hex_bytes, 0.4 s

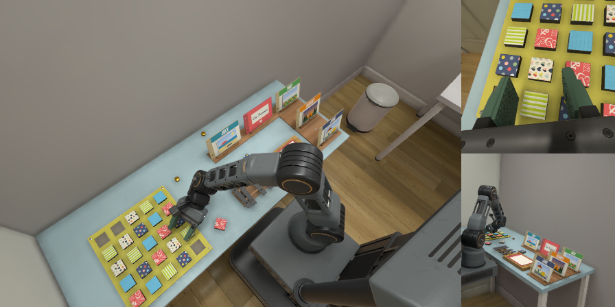R -128 847 187, -44 59 -68, -84 -2 53, 56. Base. Camera 920, 4 86 50, 100 -5 0

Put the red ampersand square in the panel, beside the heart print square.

5A04BE56CA6A7F965C688800800800
